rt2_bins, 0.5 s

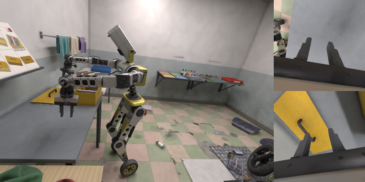R 550 -292 994, 18 -7 -98, -76 62 -19, 43. L 531 315 962, 6 -3 -100, 97 -22 7, 39. Base. Camera 492 1041 1400, -45 -82 -35, -89 44 13

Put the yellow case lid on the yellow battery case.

0 184 121 91 115 124 171 154 128 128 128 128 128 128 165 128 128 128
